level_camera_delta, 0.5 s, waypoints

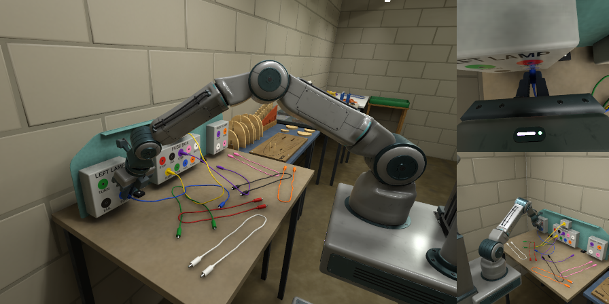R -301 423 669, -41 87 26, 52 -1 85, 11. Base. Camera 492, 2 37 93, 100 -4 0

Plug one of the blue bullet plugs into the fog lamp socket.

R494500503501499502489 B500500500
